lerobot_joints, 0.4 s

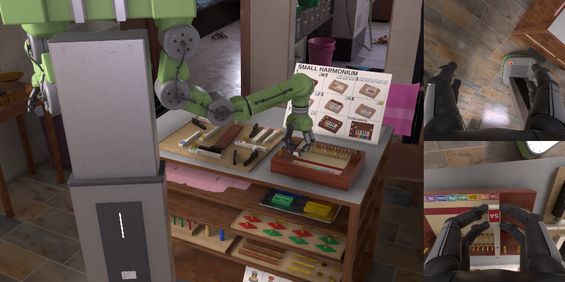R joints 75 -11 60 55 133 131 0, 190 -605 885, 0 0 -100, 54 84 0, 17, tips 18 -17 146, 18 16 145, -18 16 145, -18 -17 145. L joints 25 -37 96 57 69 -159 134, 398 348 1011, 0 0 -100, 0 -100 0, 126, tips 18 74 147, 18 -74 147, -18 -74 147, -18 74 147. Torso joints 761. Base. Camera -1350 -281 1715, 89 0 -45, -2 -100 -4
{"right_j1.pos": 75.1, "right_j2.pos": -11.5, "right_j3.pos": 60.0, "right_j4.pos": 55.5, "right_j5.pos": 132.6, "right_j6.pos": 130.9, "right_j7.pos": 0.1, "right_grip.pos": 13, "right_thumb_x.pos": 18.4, "right_thumb_y.pos": -16.8, "right_thumb_z.pos": 145.7, "right_index_x.pos": 18.4, "right_index_y.pos": 15.9, "right_index_z.pos": 145.2, "right_middle_x.pos": -18.4, "right_middle_y.pos": 16.1, "right_middle_z.pos": 145.3, "right_ring_x.pos": -18.4, "right_ring_y.pos": -16.5, "right_ring_z.pos": 145.4, "left_j1.pos": 25.5, "left_j2.pos": -36.7, "left_j3.pos": 96.2, "left_j4.pos": 57.1, "left_j5.pos": 69.2, "left_j6.pos": -158.5, "left_j7.pos": 133.7, "left_grip.pos": 100, "left_thumb_x.pos": 18.4, "left_thumb_y.pos": 74.0, "left_thumb_z.pos": 146.6, "left_index_x.pos": 18.4, "left_index_y.pos": -74.1, "left_index_z.pos": 146.5, "left_middle_x.pos": -18.4, "left_middle_y.pos": -74.1, "left_middle_z.pos": 146.5, "left_ring_x.pos": -18.4, "left_ring_y.pos": 74.1, "left_ring_z.pos": 146.5, "t1.pos": 761.2, "forward.pos": 0.0, "left.pos": 0.0, "turn_left.pos": 0.0}

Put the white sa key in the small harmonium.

{"right_j1.pos": 75.1, "right_j2.pos": -10.8, "right_j3.pos": 56.9, "right_j4.pos": 55.9, "right_j5.pos": 134.8, "right_j6.pos": 127.4, "right_j7.pos": 2.2, "right_grip.pos": 1, "right_thumb_x.pos": 18.4, "right_thumb_y.pos": -5.6, "right_thumb_z.pos": 141.6, "right_index_x.pos": 18.4, "right_index_y.pos": -0.2, "right_index_z.pos": 139.1, "right_middle_x.pos": -18.4, "right_middle_y.pos": -0.9, "right_middle_z.pos": 138.2, "right_ring_x.pos": -18.4, "right_ring_y.pos": -0.3, "right_ring_z.pos": 139.1, "left_j1.pos": 25.5, "left_j2.pos": -36.7, "left_j3.pos": 96.2, "left_j4.pos": 57.1, "left_j5.pos": 69.2, "left_j6.pos": -158.5, "left_j7.pos": 133.7, "left_grip.pos": 100, "left_thumb_x.pos": 18.4, "left_thumb_y.pos": 74.0, "left_thumb_z.pos": 146.6, "left_index_x.pos": 18.4, "left_index_y.pos": -74.1, "left_index_z.pos": 146.5, "left_middle_x.pos": -18.4, "left_middle_y.pos": -74.1, "left_middle_z.pos": 146.5, "left_ring_x.pos": -18.4, "left_ring_y.pos": 74.1, "left_ring_z.pos": 146.5, "t1.pos": 761.3, "forward.pos": -0.1, "left.pos": -0.1, "turn_left.pos": 0.0}
